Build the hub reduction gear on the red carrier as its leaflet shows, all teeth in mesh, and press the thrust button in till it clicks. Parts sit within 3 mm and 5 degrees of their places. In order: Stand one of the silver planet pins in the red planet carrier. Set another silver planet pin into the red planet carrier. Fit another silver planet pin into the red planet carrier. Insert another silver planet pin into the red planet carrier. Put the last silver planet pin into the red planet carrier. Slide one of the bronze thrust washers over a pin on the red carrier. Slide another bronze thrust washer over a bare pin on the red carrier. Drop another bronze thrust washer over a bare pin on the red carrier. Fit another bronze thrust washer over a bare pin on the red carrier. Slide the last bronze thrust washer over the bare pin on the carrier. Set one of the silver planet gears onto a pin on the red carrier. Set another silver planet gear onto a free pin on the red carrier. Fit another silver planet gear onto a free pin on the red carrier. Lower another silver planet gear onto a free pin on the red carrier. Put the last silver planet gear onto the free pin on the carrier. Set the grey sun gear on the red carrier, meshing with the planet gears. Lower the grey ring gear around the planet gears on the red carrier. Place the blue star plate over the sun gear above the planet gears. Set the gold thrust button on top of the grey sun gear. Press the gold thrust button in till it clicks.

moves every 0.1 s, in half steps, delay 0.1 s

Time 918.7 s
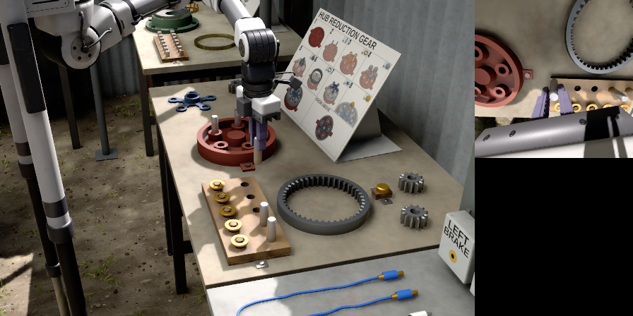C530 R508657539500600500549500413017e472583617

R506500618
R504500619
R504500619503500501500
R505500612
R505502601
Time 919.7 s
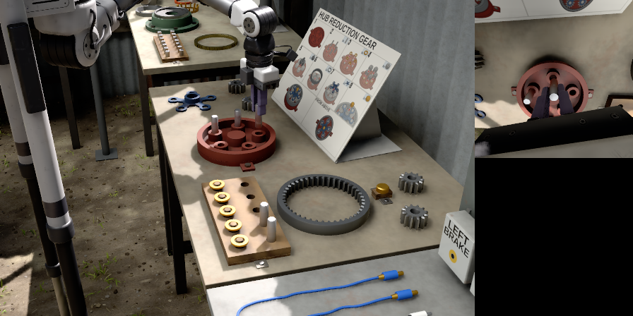C530 R510660586500600500549501413017e442586642

hold
hold
hold
R500510500
R500520500
R500532500497500499500
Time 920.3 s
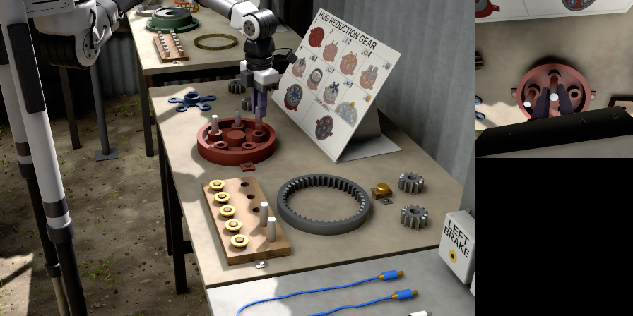C530 R510662586500600501549501413017e441586643

R502534499
R500528500
R500518500
R500508500
hold
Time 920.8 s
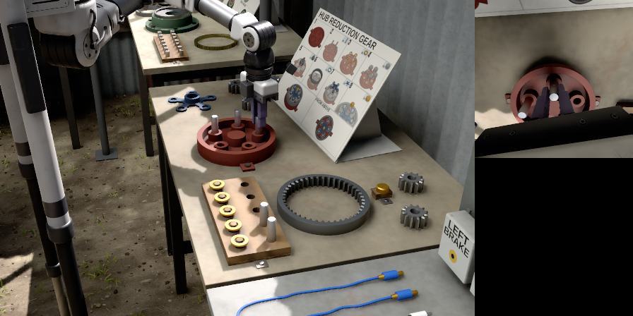C530 R510669586500600499549499413017e442591643

R500500500
hold
R500502500500500500517
hold
hold
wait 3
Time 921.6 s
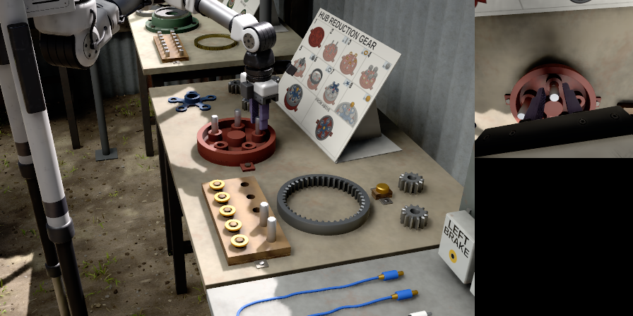C530 R510669586500600499549499413034e442591643

R500496500
R500480500
R499462498
R499446486
R500442468
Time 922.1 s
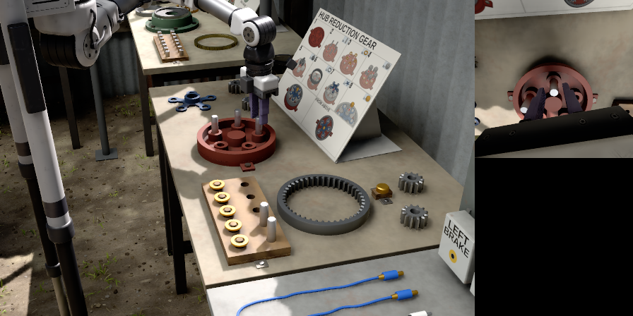C530 R509662585500600499549499413034e442587643

R501454433
R500472403501500502503
R499488384
R500496380500500500504
R498500380
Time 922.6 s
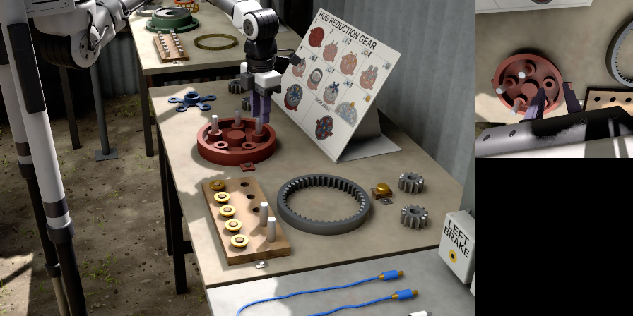C530 R510655565500600500549500413036e452583636

R498500380
R500500380
R500500380500500500503
R501500382
R499500382
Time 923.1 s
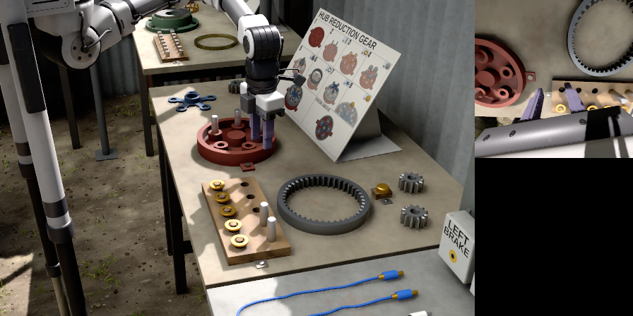C530 R510655534500600501549501413041e472582618

R499500382
R501500382
R501500382
R499502389498500501503
R497506406
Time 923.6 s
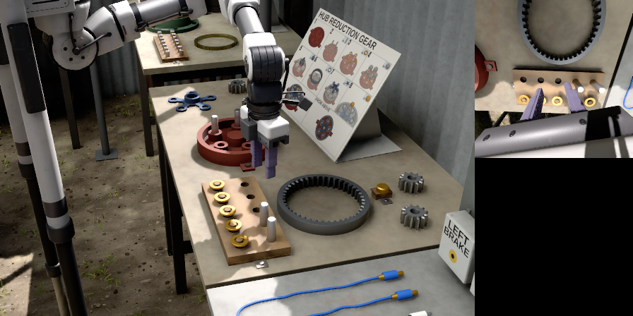C530 R510656502499600501549501413041e488584588

R499512427
R501516454
R501516476
R501510491
hold
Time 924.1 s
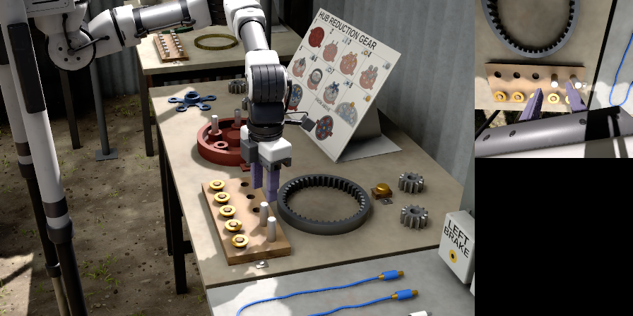C530 R510659490499600500549501413044e491587577

hold
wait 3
R500514500501500497500
R501528502
R499544503
R500548500
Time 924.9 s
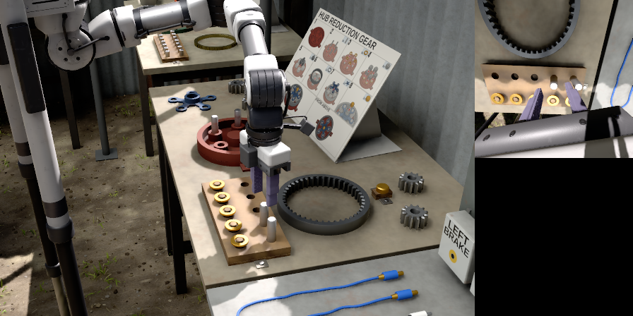C530 R510662491500600501549500413044e491588577

R500542500
R500528500
hold
hold
R500500500
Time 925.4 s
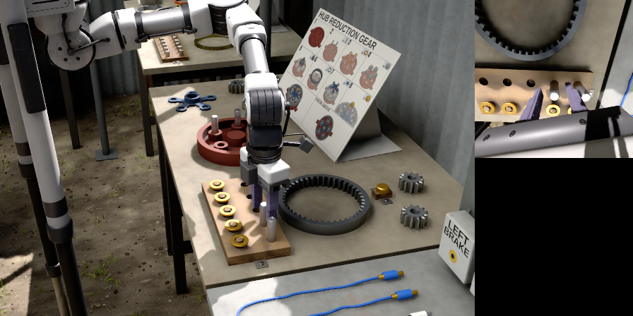C530 R510670491500600501549500413044e492592577

R500500500500500500464
hold
hold
hold
hold
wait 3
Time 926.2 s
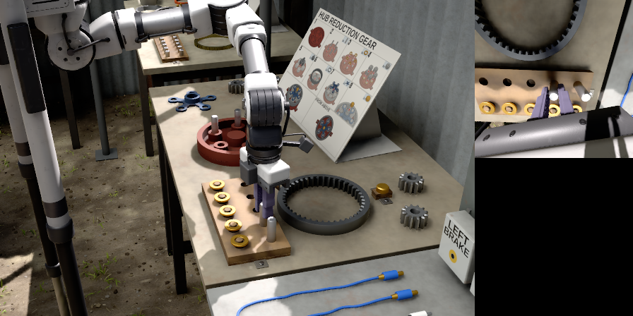C530 R510670491500600501549500413017e492592577

R500490500
R500472500
R497452510
R490438530
R482442559
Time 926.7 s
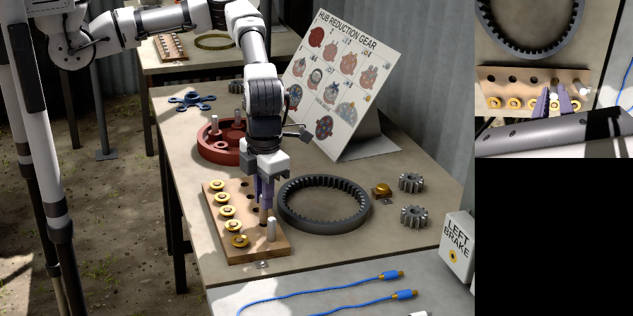C530 R509664492501600501549500413017e492589578

R474462588
R469484607
R466494615
R466498615
R466500615
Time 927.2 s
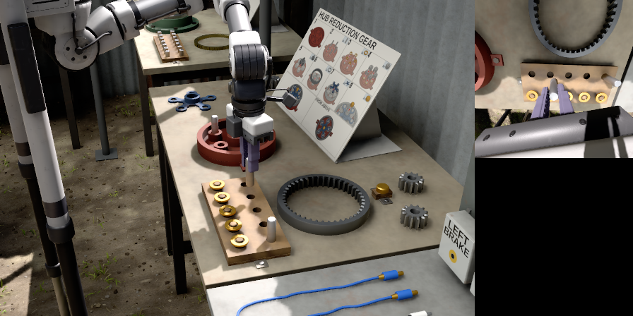C530 R502657516501600500549500413017e483582599

R466500615
R466502615
R466500615
R466500615
R467500612
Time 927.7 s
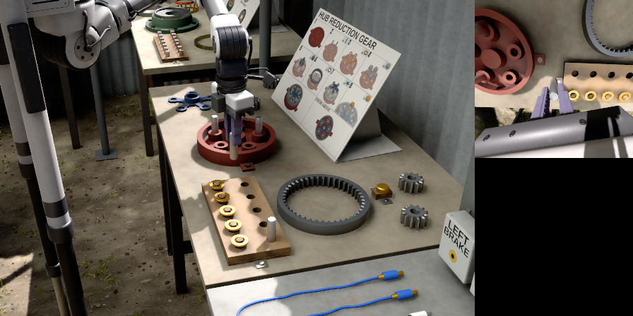C530 R493657545501600500549500413017e464581625

R467502608
R473506595
R478510575
R484512552
R490514530
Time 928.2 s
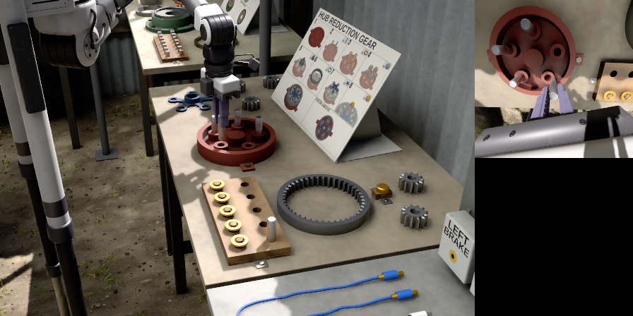C530 R486659569501600500549500413017e437582643

R497512514
hold
hold
R499500498
hold
R500506500
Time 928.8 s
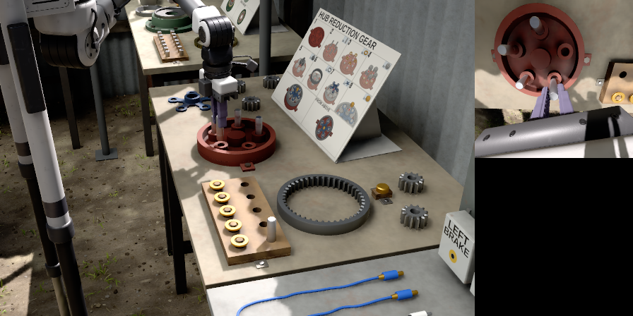C530 R485660571501600500549500413017e436583644

R503516501499500503500
R503526501
R502534499
R502532499
R500526500
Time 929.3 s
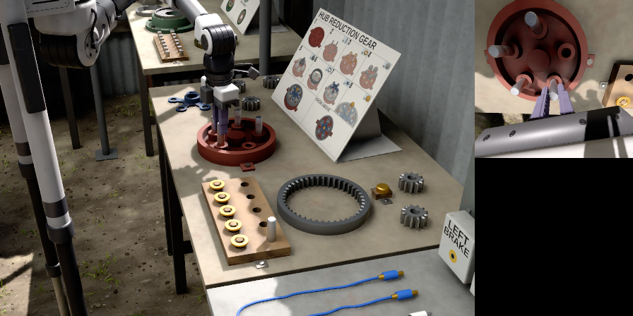C530 R486666571500600500549500413017e437585644

R500516500
hold
hold
R500502500500500500517
R500498500
R500482500
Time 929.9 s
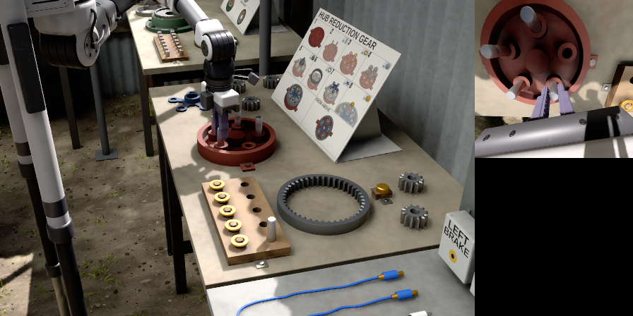C530 R486669571500600500549500413017e438587644

R501462497
R502444484
R508440467
R519454434
R527474405501500502503
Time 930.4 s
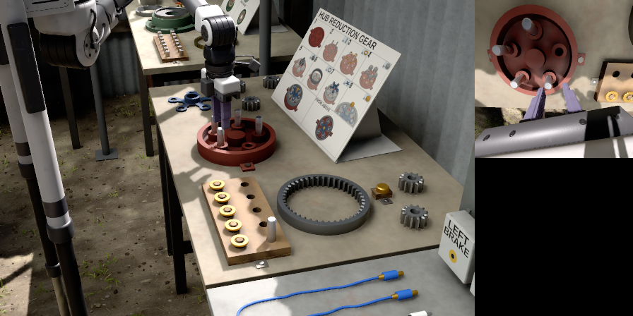C530 R487657565500600500549500413034e443581641

R533490388
R532496386
R532500386497500499500
R532500384
R532500384
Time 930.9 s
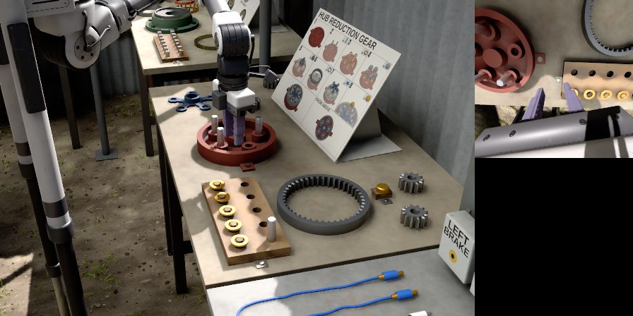C530 R495655539499600500549500413037e465580625

R532500386500500500504
R532500386
R532500386499500498505
R534500385
R534498385
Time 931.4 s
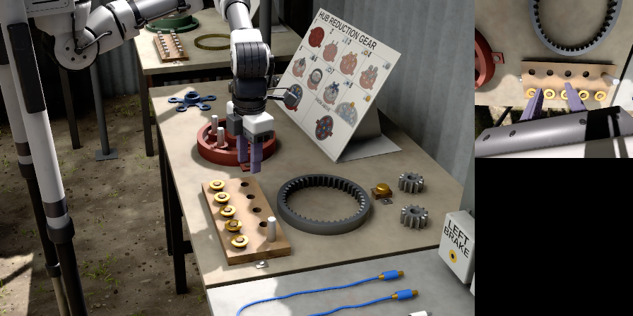C530 R503655510499600500549501413042e483582599

R532500386
R530502391
R528506407
R524510426
R516516453
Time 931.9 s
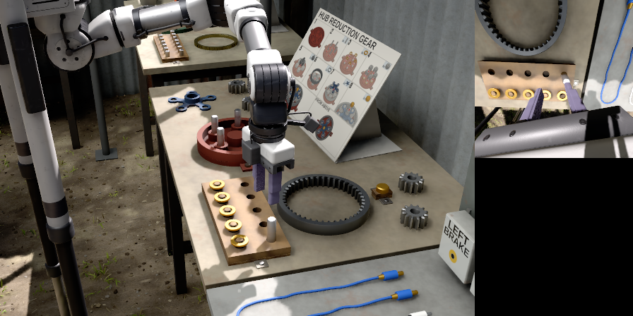C530 R511656483499600500549501413042e492585572

R507516474
R503510490
hold
hold
hold
R503514501
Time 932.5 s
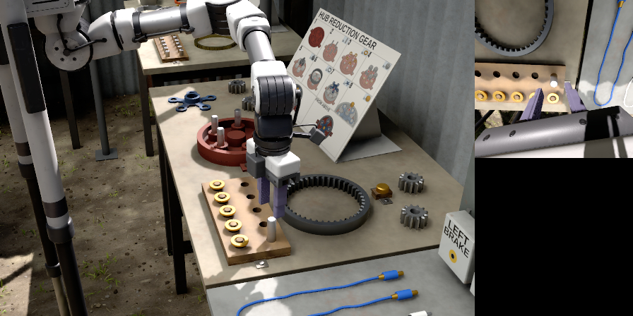C530 R513659478499600500549500413042e493588565

R503530501499502498500
R503546501
R501550502
R500542500
R500526500
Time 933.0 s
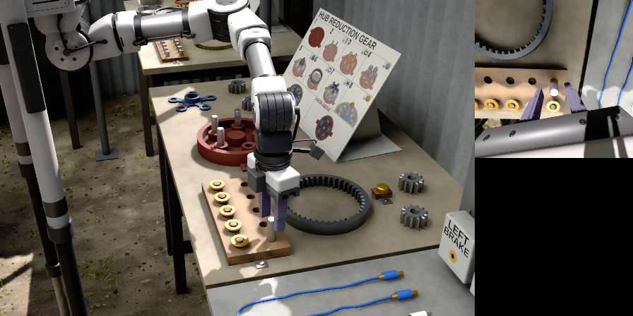C530 R513668478500600500548500412042e493592565

R500512500
R500504500
hold
R500500500500500500466
hold
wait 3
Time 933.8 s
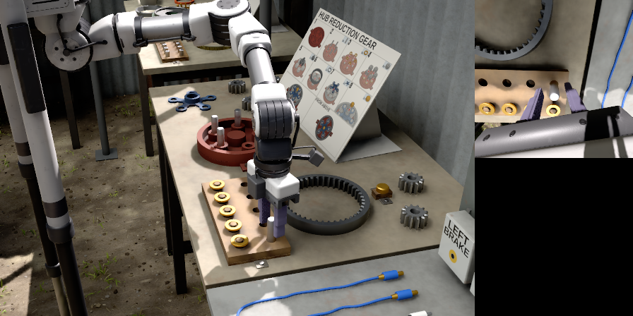C530 R513670478500600500548500412042e494594564

hold
hold
hold
R500490500
R500472500
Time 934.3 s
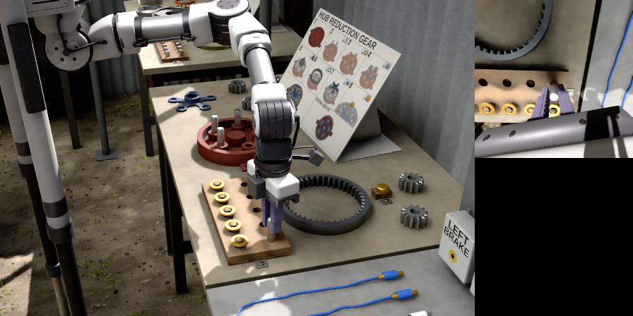C530 R513670478500600500548500412017e494594564

R498452512
R495438530e491454532
R494442561e487456561
R491462592
R488484612
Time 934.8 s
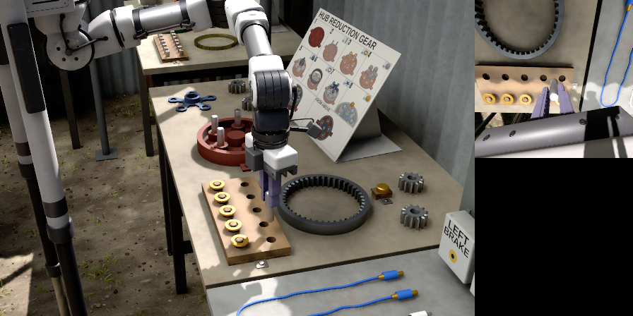C530 R512658486501600500548499412017e492586571

R489494618
R489498618
R487500619
R487500619
R489500618
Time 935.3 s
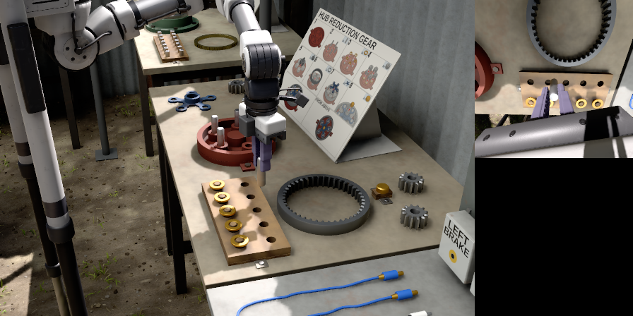C530 R509657519501600499548499412017e481582604

R489500618
R489500618
R489500618
R489500618
R488502612
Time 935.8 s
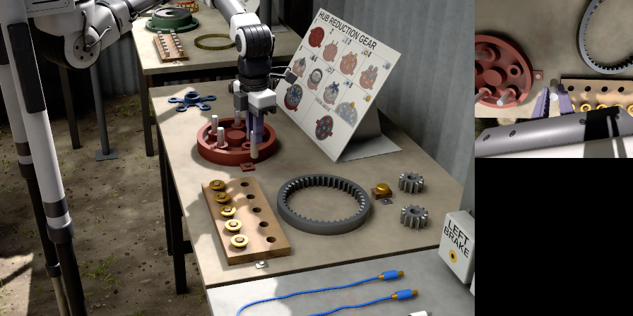C530 R505657550501600499548499412017e462581627

R490502599
R491506581
R495510562
R495514541
R498514522
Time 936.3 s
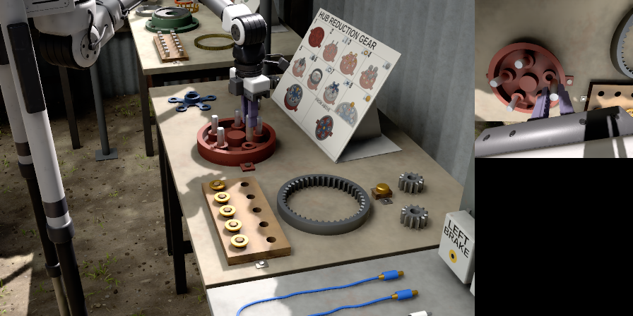C530 R503659569500600499548499412017e448583638

R499510509
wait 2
R500500500
hold
R500506500
R500516500503500501500
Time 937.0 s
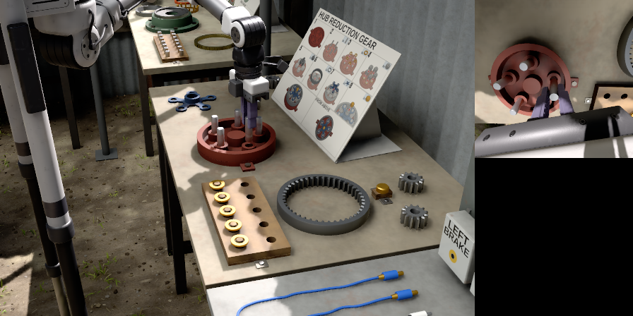C530 R503660570500600499548499412017e447583639

R500528500
R500534500
R500532500
R500524500
R500514500
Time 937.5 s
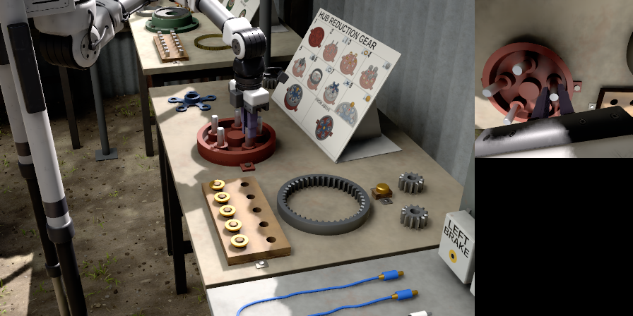C530 R503668570500600500548500412017e449586638

R500506500
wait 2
R500502500500500500517
R500498500
R500484500
R499466498500498500519
R496454489500494500500
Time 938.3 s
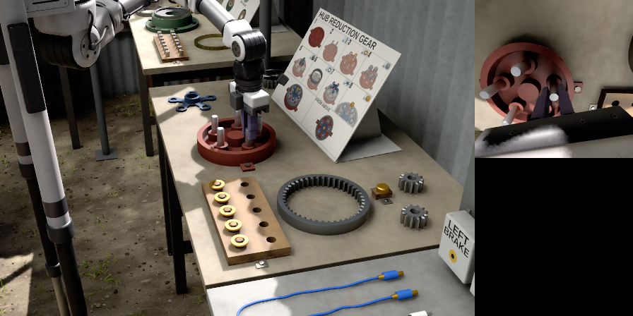C530 R503668570500600500548500412022e449587638

R490456474500490500504
R477468442500482500500
R463482411500474500505
R456492395500470500500
R455498391500468500505
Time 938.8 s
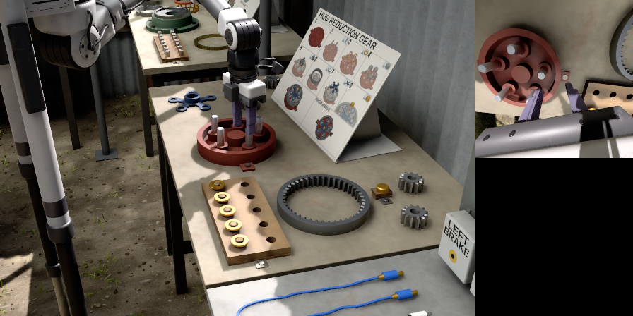C530 R499659559500600501559500419045e453581634

R454500389498466501500
R455504391498468501503
R461510408498470501500
R469518426498474501500
R478526451498482501500
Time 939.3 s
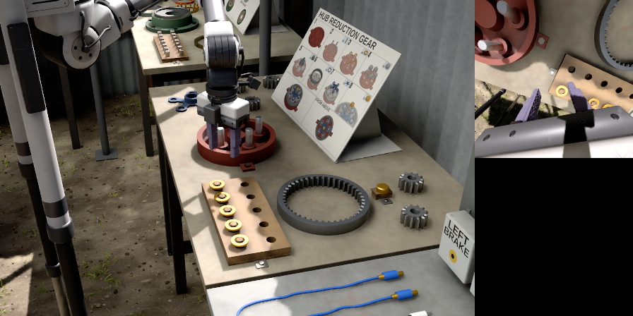C530 R488659532500600501579501438053e471578617

R486532469500490500500
R494526485500496500500
R498518494
R502508499
R500504500
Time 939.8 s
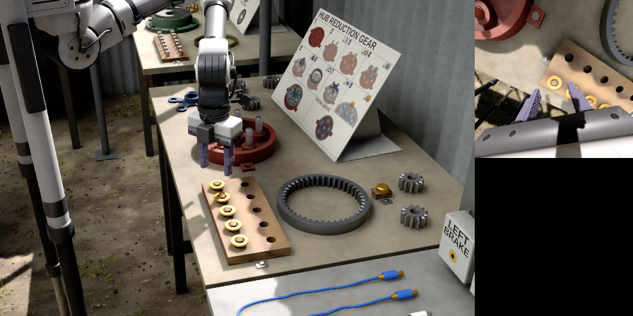C530 R485665525500600501584501446053e477580610

hold
hold
R500510500
R500522500
R500534500
